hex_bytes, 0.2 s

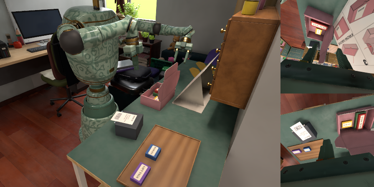R -14 350 841, 16 98 -9, 50 0 86, 0. L 270 398 1089, -29 74 -61, 90 0 -43, 56. Base. Camera 629, 1 52 86, 100 -2 0

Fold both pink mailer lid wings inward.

800800800800800800FFE8008008008008008007E37F29AD71B
